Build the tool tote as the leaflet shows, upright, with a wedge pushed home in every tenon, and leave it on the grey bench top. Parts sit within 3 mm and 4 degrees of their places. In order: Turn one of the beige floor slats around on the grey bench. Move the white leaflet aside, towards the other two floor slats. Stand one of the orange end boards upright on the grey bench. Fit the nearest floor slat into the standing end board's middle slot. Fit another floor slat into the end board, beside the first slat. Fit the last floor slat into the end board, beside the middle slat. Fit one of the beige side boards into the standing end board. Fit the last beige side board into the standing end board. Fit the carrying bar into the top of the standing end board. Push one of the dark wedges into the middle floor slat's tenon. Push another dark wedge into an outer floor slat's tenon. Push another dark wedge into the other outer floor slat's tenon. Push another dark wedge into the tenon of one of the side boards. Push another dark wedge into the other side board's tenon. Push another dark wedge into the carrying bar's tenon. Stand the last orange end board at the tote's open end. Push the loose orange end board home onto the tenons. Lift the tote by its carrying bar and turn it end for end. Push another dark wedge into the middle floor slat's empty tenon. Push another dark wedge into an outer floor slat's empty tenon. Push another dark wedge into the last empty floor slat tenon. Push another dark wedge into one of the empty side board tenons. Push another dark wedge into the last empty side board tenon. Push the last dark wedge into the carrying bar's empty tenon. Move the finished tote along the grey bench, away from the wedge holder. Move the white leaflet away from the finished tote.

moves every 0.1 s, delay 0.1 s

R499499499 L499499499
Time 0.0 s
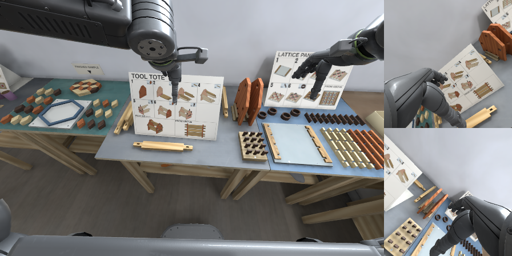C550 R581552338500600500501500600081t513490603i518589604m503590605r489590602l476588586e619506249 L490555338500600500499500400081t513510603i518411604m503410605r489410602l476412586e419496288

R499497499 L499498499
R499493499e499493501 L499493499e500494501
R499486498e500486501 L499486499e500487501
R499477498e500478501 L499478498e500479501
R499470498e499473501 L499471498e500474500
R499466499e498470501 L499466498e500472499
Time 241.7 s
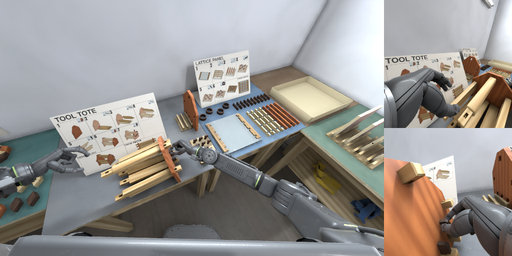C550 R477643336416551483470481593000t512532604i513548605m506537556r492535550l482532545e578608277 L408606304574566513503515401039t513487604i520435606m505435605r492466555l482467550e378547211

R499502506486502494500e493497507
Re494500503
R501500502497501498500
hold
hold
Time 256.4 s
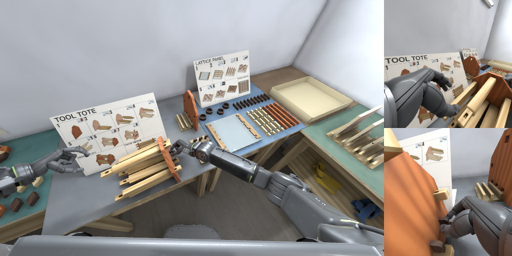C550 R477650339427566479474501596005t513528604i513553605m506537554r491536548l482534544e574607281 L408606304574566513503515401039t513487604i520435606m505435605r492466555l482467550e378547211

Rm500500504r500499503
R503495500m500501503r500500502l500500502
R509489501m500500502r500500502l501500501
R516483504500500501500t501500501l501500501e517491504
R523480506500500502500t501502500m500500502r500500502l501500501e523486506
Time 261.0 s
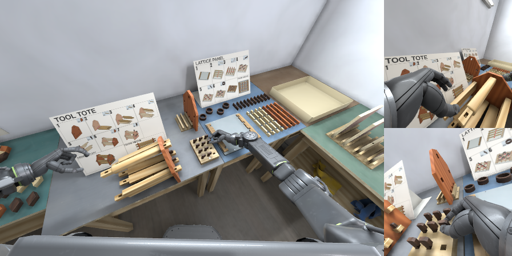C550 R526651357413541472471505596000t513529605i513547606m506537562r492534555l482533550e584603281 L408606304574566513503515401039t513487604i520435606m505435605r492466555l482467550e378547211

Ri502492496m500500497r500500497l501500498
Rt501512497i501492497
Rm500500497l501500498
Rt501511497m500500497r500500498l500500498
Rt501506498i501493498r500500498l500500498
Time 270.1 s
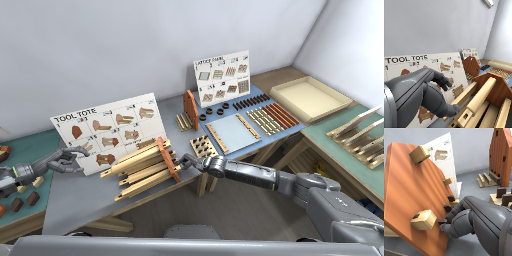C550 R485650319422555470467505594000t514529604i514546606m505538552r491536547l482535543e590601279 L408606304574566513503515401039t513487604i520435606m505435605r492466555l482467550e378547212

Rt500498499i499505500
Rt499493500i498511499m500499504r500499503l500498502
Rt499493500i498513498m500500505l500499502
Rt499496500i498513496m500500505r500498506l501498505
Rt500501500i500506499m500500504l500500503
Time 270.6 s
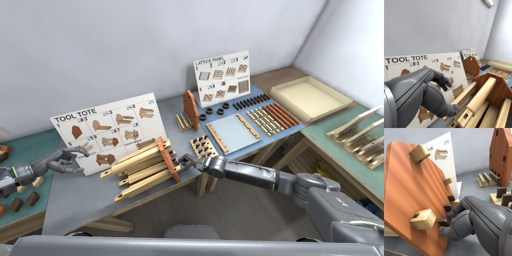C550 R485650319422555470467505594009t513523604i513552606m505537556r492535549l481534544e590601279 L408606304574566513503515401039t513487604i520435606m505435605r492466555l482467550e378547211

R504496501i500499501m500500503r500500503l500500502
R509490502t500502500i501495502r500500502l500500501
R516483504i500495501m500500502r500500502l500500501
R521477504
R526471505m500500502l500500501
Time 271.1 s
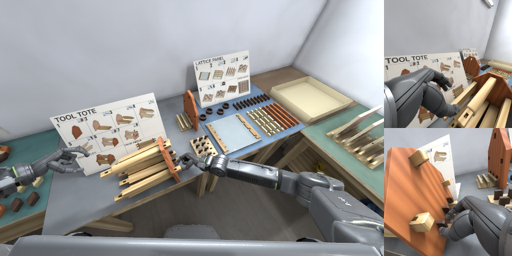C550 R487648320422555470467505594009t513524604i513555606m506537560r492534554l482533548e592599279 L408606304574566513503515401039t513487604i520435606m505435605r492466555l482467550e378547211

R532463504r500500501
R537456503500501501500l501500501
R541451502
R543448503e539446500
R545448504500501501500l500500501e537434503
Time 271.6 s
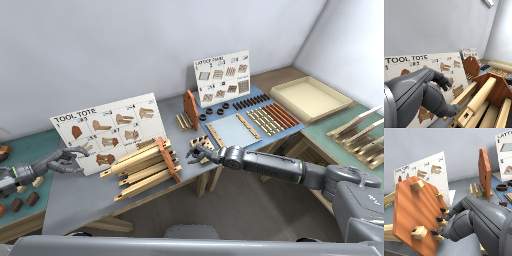C550 R502631322422555471468505595009t513524604i513554606m506537562r492534556l482533549e608583279 L408606304574566513503515401039t513487604i520435606m505435605r492466555l482467550e378547211

R542456507500500502500e529432506
R536470513500501501500e519451503
R530482518e512480494
R525489520
R523498525500500501500
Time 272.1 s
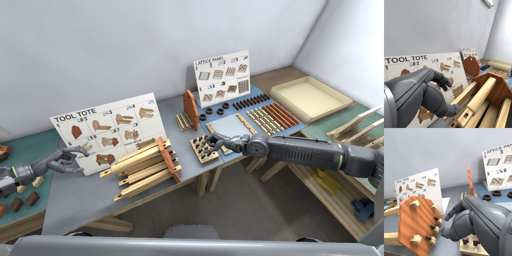C550 R517617327421555472469504595008t513524604i513554606m506537562r492534556l482533550e617567278 L408606304574566513503515401039t513487604i520435606m505435605r492466555l482467550e378547211

R523511535
R522525544500501501500
R520534550
R518539552501502501500
R516541553501502501500
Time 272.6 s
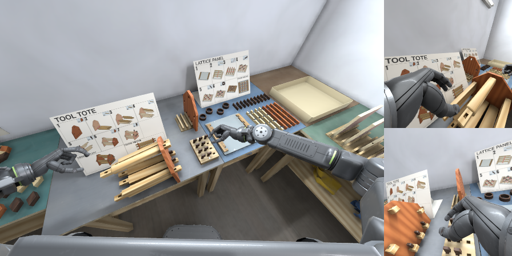C550 R524623341421554472469504595008t513524604i513554606m506537562r492534556l482533550e613577278 L408606304574566513503515401039t513487604i520435606m505435605r492466555l482467550e378547211

R515542552
R514543552
R508541543501502500500
R498536528500502500500
R491527513
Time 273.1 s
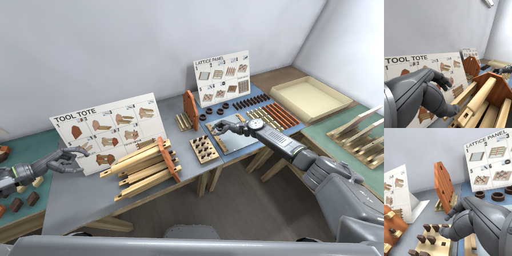C550 R530639363419553473470503595008t513524604i513554606m506537562r492534556l482533550e594591286 L408606304574566513503515401039t513487604i520435606m505435605r492466555l482467550e378547211

R492517504
hold
hold
hold
hold
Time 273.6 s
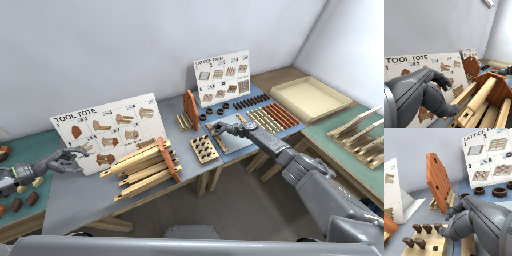C550 R528646366419553474472503596008t513524604i513554606m506537562r492534556l482533550e585594290 L408606304574566513503515401039t513487604i520435606m505435605r492466555l482467550e378547211

hold
hold
R495504497
R489508496e493502502
R485511494
R486511495
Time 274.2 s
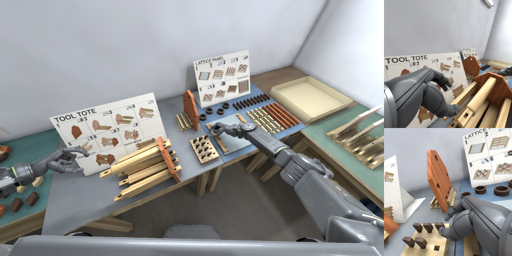C550 R525649366419553474472503596008t513524604i513554606m506537562r492534556l482533550e583595290 L408606304574566513503515401039t513487604i520435606m505435605r492466555l482467550e378547211

R490508496
hold
R499501498
hold
hold
Rt500502500i501496500
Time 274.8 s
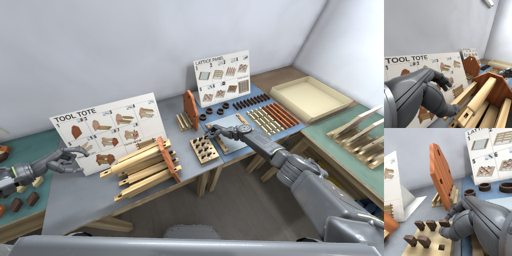C550 R522651365419553474472503596008t513524604i513554606m506537562r492534556l482533550e582596290 L408606304574566513503515401039t513487604i520435606m505435605r492466555l482467550e378547211

Rt500504500i501494500
Ri501494500
Rt500504500i501494500
Rt500504500i501494500
Rt500504500i501494499
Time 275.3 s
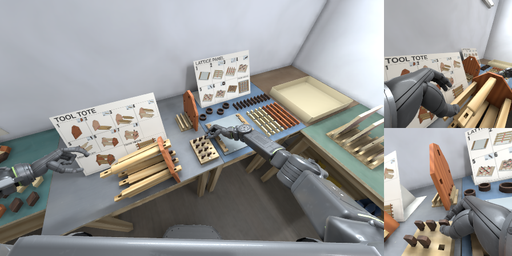C550 R522651365419553474472503596000t513529604i514547606m506537562r492534556l482533550e582596290 L408606304574566513503515401039t513487604i520435606m505435605r492466555l482467550e378547211

Rt500501500i500497499
Rt500506498i500493497m500500499r500500499l500500499
Rt501511496i502489496m500500497r500500497l500500498
Ri502490496l501500498
Rt501511496i502489496m500500497l501500498
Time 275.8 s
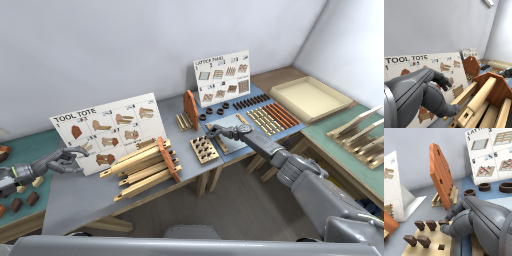C550 R522651365419553474472503596000t513530604i514545606m506537560r492534554l482533549e582596290 L408606304574566513503515401039t513487604i520435606m505435605r492466555l482467550e378547211

Rm500500497r500500498l501501498
Rr500500498
hold
Rm500500498r500500498l500500498
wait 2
Rm500500498r500500498l501499500
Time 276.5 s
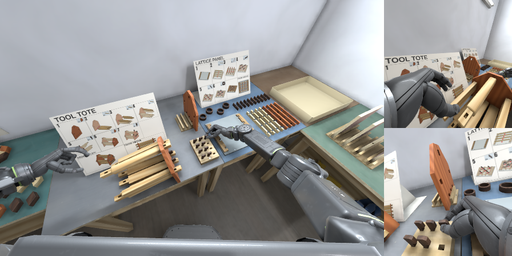C550 R522651365419553474472503596000t513530604i515545606m506537554r492534549l482534545e582596290 L408606304574566513503515401039t513487604i520435606m505435605r492466555l482467550e378547211

hold
hold
Rl501499500
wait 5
R501491499
R501482499
R501475499
R501474498
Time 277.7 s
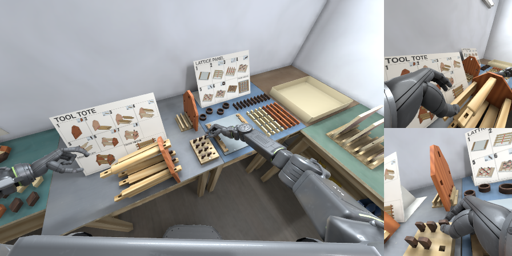C550 R522649365419553474472503596000t513530604i515545606m506537554r492534549l483533545e584595289 L408606304574566513503515401039t513487604i520435606m505435605r492466555l482467550e378547211

R500481498
hold
hold
hold
hold
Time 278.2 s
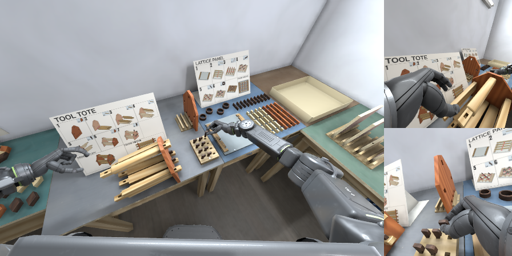C550 R522642365419553474472503596000t513530604i515545606m506537554r492534549l483533545e588592289 L408606304574566513503515401039t513487604i520435606m505435605r492466555l482467550e378547211

hold
R502496499501500501500
R502488499502500501500
R502475499503500500500
R502460498505499500500e520489495
R503445495507499500500e527486491
R503432490509500500500e533483487
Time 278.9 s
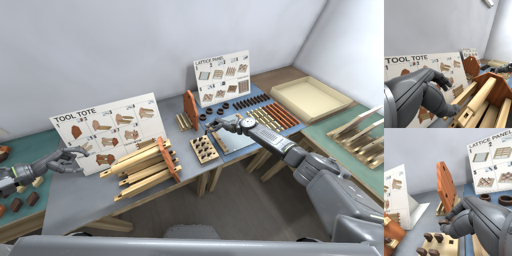C550 R522636365419554476472501596000t513530604i515545606m506537554r492534549l483533545e592590288 L408606304574566513503515401039t513487604i520435606m505435605r492466555l482467550e378547211

R502421483511500500500e537478484
R501413475512501501500e540472482
R499409466512501501500e540468480
R496410456512500501500e539465478
R494415449511499501500e535465478
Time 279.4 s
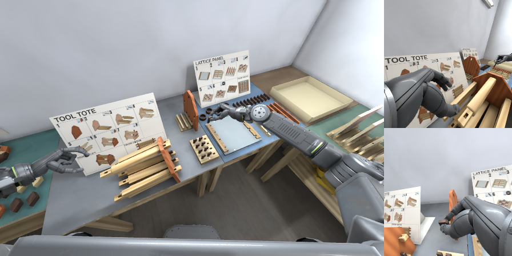C550 R523602357419557486473485595000t513530604i515545606m506537554r492534549l483533545e611577280 L408606304574566513503515401039t513487604i520435606m505435605r492466555l482467550e378547211

R492425445510498501500
R491438446508497501500
R492451451507497501500
R494466462505497501500
R496480475
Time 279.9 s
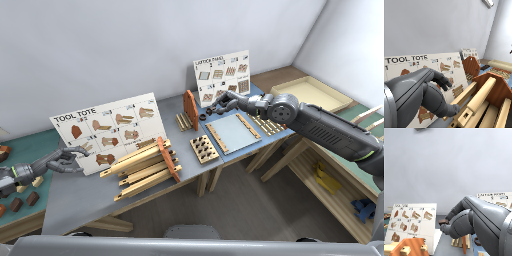C550 R520574337419559493472473592000t513530604i515545606m506537554r492534549l483533545e621566272 L408606304574566513503515401039t513487604i520435606m505435605r492466555l482467550e378547211

hold
hold
hold
hold
hold
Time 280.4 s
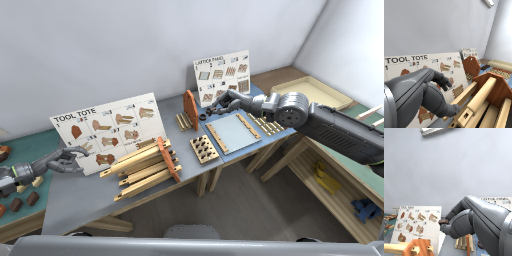C550 R519571333419558492470471591000t513530604i515545606m506537554r492534549l483533545e621565271 L408606304574566513503515401039t513487604i520435606m505435605r492466555l482467550e378547211

R493508500
R485517502
R475530506
R467539508
R461546509
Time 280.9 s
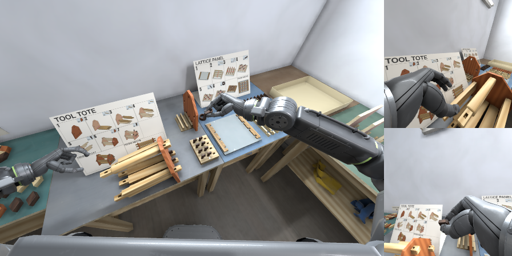C550 R512579335419558492470471591000t513530604i515545606m506537554r492534549l483533545e616572276 L408606304574566513503515401039t513487604i520435606m505435605r492466555l482467550e378547211

R458548509e465539519
R457550509
R457551509
R457551509
R457551510501501499500
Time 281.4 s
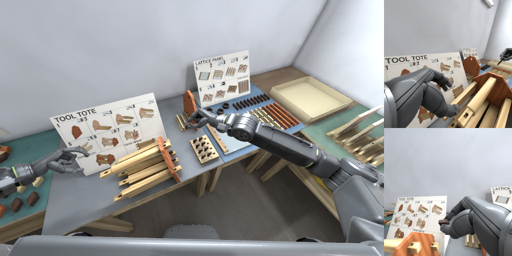C550 R497597339419558491470471591000t513530604i515545606m506537554r492534549l483533545e605585282 L408606304574566513503515401039t513487604i520435606m505435605r492466555l482467550e378547211

R458550510
R458549509
R460544506
R464537503
R469527498
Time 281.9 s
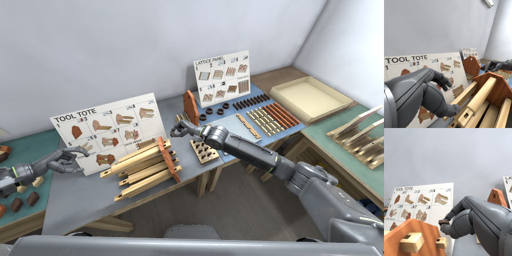C550 R478618342419558492470471591000t513530604i515545606m506537554r492534549l483533545e584599285 L408606304574566513503515401039t513487604i520435606m505435605r492466555l482467550e378547211

R475517495
R484509494
hold
hold
hold
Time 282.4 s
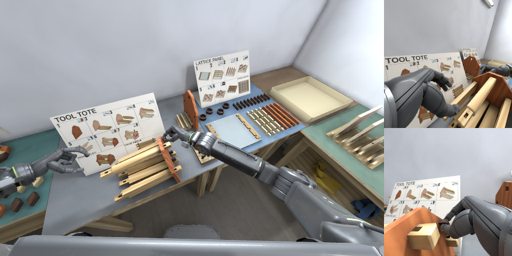C550 R471623341419559492470471591000t513530604i515545606m506537554r492534549l483533545e577604283 L408606304574566513503515401039t513487604i520435606m505435605r492466555l482467550e378547211

hold
hold
R500501499498504500500
R501502500496508500500
R501504500496508500500
R502504500
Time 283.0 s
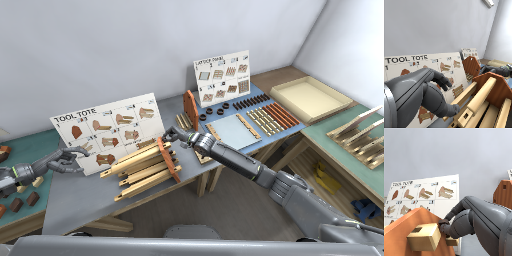C550 R471624342419559495476474593000t513530604i515545606m506537554r492534549l483533545e574607280 L408606304574566513503515401039t513487604i520435606m505435605r492466555l482467550e378547211

hold
R502502499
R502501498
R502500496
R502500496
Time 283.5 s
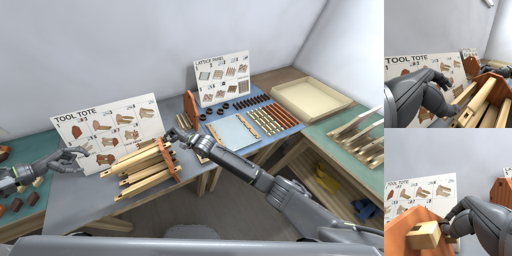C550 R472625341419559497478475594000t513530604i515545606m506537554r492534549l483533545e574609278 L408606304574566513503515401039t513487604i520435606m505435605r492466555l482467550e378547211

hold
R501501499497501499500
R500501501494501498500
R499501504489502496500
R498501506485502494500e493490518
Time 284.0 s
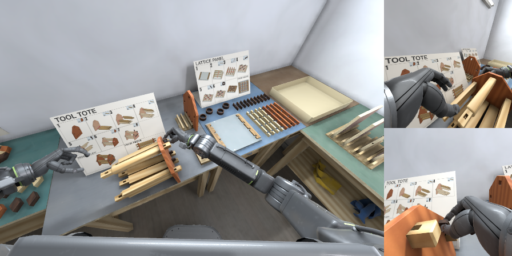C550 R472625342420560494478480596000t512530604i515545606m506537554r492534549l483533545e573609279 L408606304574566513503515401039t513487604i520435606m505435605r492466555l482467550e378547211

R498502508482502492500
R498503508482502492500
R499502506487502494500
hold
hold
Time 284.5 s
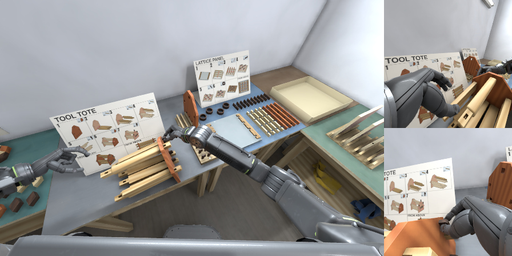C550 R471627344425564484480502598000t512530604i515545606m506537554r492534549l483533545e571605285 L408606304574566513503515401039t513487604i520435606m505435605r492466555l482467550e378547211

hold
hold
hold
R501500499500500499500t501510497m500499508r500500506l499500504
R500500499500500498500t503521491i504477488m500499506r500501504l499501503
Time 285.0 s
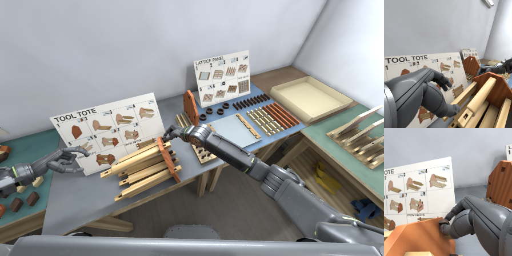C550 R471627344426565483481503598000t512530604i515545606m506537555r492533550l483532546e570604285 L408606304574566513503515401039t513487604i520435606m505435605r492466555l482467550e378547211

R500500499500500497500t504530484i506469480m500500502r499501501l500501500
R500500499500501497500m500500497r500500498
Ri506470481r500500498
R500499499500501498500m500500497r500500498l500500498
R500499499500500497500r500500498
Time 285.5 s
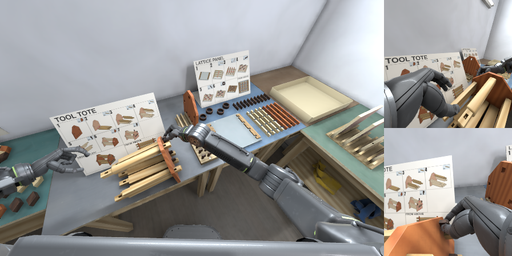C550 R470627344428567484482504598000t512531604i514544605m506536556r492534550l482533545e569604286 L408606304574566513503515401039t513487604i520435606m505435605r492466555l482467550e378547211

R500499499500500497500
R500499499500501497500i506470481m500501498r500501498l500501499
hold
R501500499500501498500
R501500499500500498500
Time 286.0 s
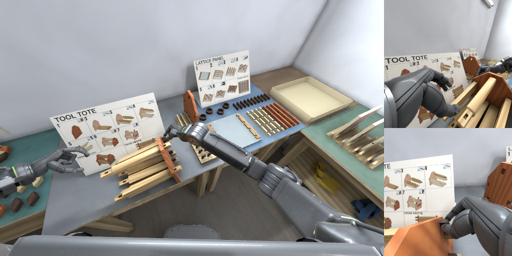C550 R470627344430570484483505598000t511531604i514544605m506537553r492535548l482534544e568604286 L408606304574566513503515401039t513487604i520435606m505435605r492466555l482467550e378547211

R501501499500500497500
R501503499t506529485r499501499l500501499
R501506499
R502510499
R503513499500500502500
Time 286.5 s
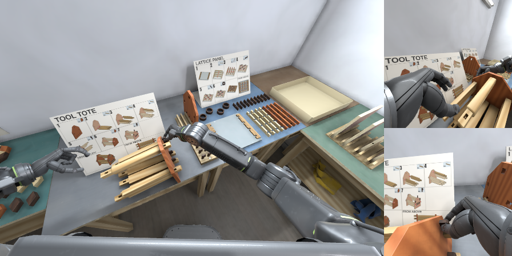C550 R470628344432572484483505598000t512531604i514544605m506537553r491536547l482535543e568604287 L408606304574566513503515401039t513487604i520435606m505435605r492466555l482467550e378547211

R504515500499501503500
R503512500
hold
hold
hold
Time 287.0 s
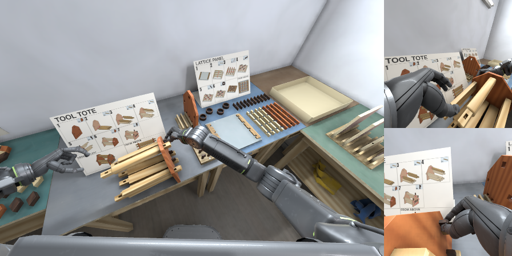C550 R471632345430570484483506598000t512531604i514544605m506537553r491536547l481535543e568605285 L408606304574566513503515401039t513487604i520435606m505435605r492466555l482467550e378547211

hold
Rt503516494i503484493
Rt499500500i500499500
Rt500499500i500501500
Rt500499500i500501500
Rt500499499i500502499
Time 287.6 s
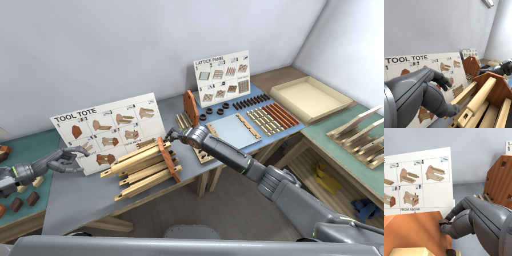C550 R471632345430570484483506598000t512529604i514545606m506537553r491536547l481535543e568605285 L408606304574566513503515401039t513487604i520435606m505435605r492466555l482467550e378547211

Rt501498500i500503500
Rt501494500i499510500m500500503r500500502l501498502
Rt501493500i498511500m500500504r500499503l500499502
Rt501493501i498513500r500498506l501498505
Rt501494501i499504500m500499505l500500503
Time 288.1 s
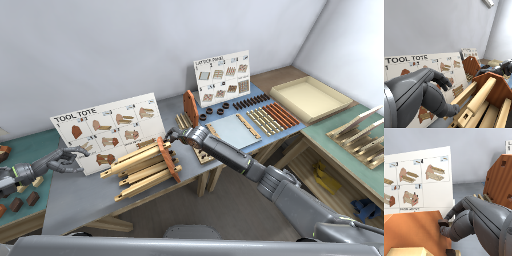C550 R471633345430570484484506598007t512525604i513552605m506537555r491535549l482534544e568605285 L408606304574566513503515401039t513487604i520435606m505435605r492466555l482467550e378547211

R503495499i500499500r500500503l500500502
R508488500m500500504r500500502l500500501
R515484501500499501500l500500501
R524484501t500502500m499500502r500500502l500500501
R535491500500498503500t500504500l500500501
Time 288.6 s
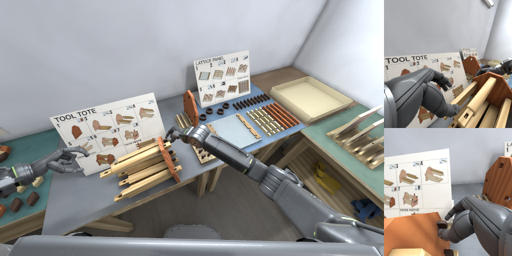C550 R473630345430570484483506598014t513520605i513555605m506537561r491534554l482534548e570604285 L408606304574566513503515401039t513487604i520435606m505435605r492466555l482467550e378547211

R547500498500498504500t500505500
R556509496500497506500l501500501e549489486
R563514494499497506500
R566517494499497507500
R567519494499496507500l500499501
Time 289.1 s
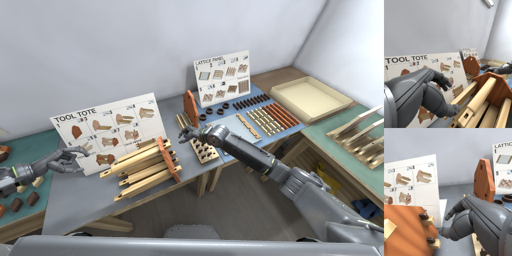C550 R491630344427566482480505598008t513525605i513555605m505536562r491534555l482534549e586601281 L408606304574566513503515401039t513487604i520435606m505435605r492466555l482467550e378547211

R568519495499497507500
R568519495500497507500
R568520495500497507500
R566520494500497508500
R553520492500497507500
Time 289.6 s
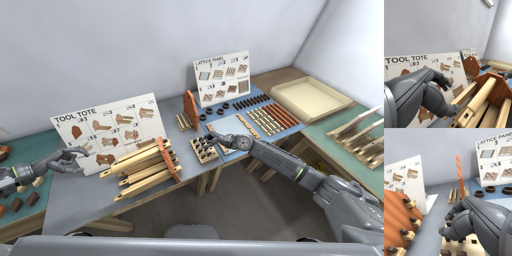C550 R517639342422559477475504597008t513525605i513555605m505536562r491534555l482533550e602596272 L408606304574566513503515401039t513487604i520435606m505435605r492466555l482467550e378547211

R532521491
R513518492500498503500
hold
R500505497
hold
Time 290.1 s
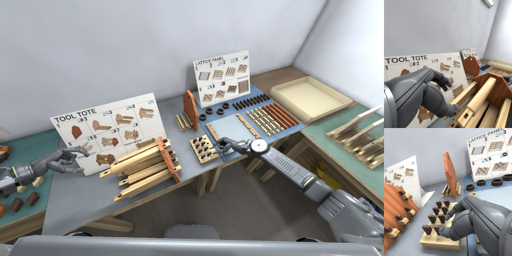C550 R530646340419553475472503596008t513525605i513555605m505536562r491534555l482533550e603600265 L408606304574566513503515401039t513487604i520435606m505435605r492466555l482467550e378547211

hold
hold
R494504497
R489509495
R485512494
R485512494
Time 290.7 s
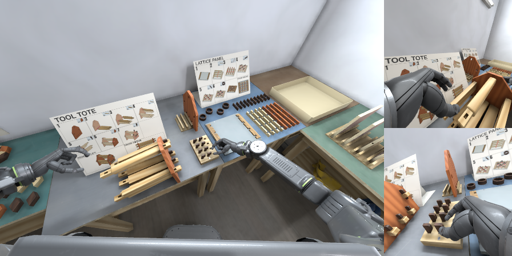C550 R528648339419553474471503596008t513525605i513555605m505536562r491534555l482533550e601602265 L408606304574566513503515401039t513487604i520435606m505435605r492466555l482467550e378547211

R490508496
hold
hold
hold
hold
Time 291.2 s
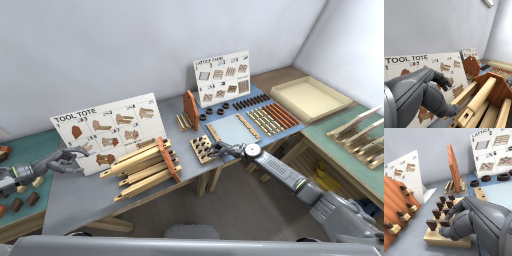C550 R525651338419553474472503596008t513525605i513555605m505536562r491534555l482533550e599603265 L408606304574566513503515401039t513487604i520435606m505435605r492466555l482467550e378547211

Rt500505500i500497501
hold
Rt499505500i500496500
Rt500505500i501493500
Rt500505500
Rt500505500i501494500
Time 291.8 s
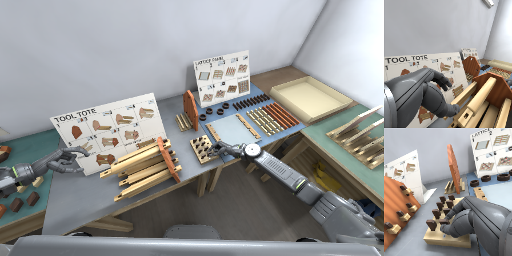C550 R525651338419553474472503596000t513531605i513549606m505536562r491534555l482533550e599603265 L408606304574566513503515401039t513487604i520435606m505435605r492466555l482467550e378547211

Rt500503499i500496499
Rt501507497i501492497m500500499r500500499l501500499
Rt501511495i502488495m501500497r500500497l501500498
hold
Rt501512496m500500497l501500498
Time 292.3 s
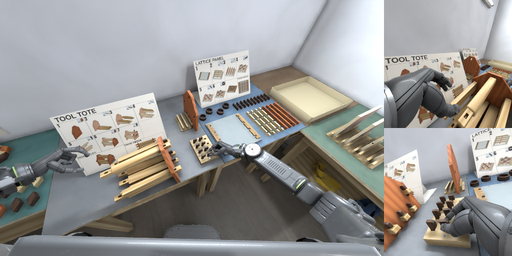C550 R525651338419553474472503596000t513532604i514547606m505536560r491534553l482533549e599603265 L408606304574566513503515401039t513487604i520435606m505435605r492466555l482467550e378547211

Rm500500497r500500498l501500498
Rr500500498
hold
Rm500500497r500500498l500500498
hold
Rr500500498l501499500
hold
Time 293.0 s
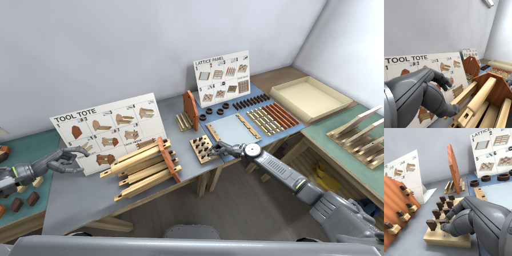C550 R525651338419553474472503596000t513532604i514547606m505536555r492534550l482533545e599603265 L408606304574566513503515401039t513487604i520435606m505435605r492466555l482467550e378547211

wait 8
R500491499
R500483499
R499475498
R496472496499500500500
R492472493498500498500
